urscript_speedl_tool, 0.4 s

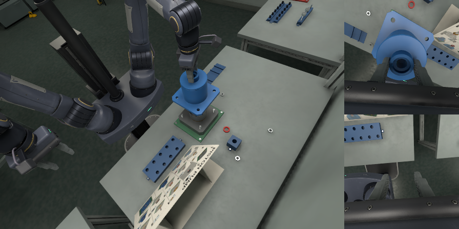R -440 446 152, 0 100 0, -66 0 -75, 50. L -15 490 471, 0 100 0, -31 0 -95, 47. Base. Camera 1649, -17 84 51, 98 19 0

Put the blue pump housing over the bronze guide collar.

speedl(in_tool([0.000, 0.000, 0.000, 0.00, 0.00, 0.00]), a=5) # right
rq_move(139) # right
speedl(in_tool([0.000, 0.001, 0.056, 0.00, 0.00, 0.01]), a=5) # left
rq_move(171) # left
set_base([0.000, 0.000, 0.000])
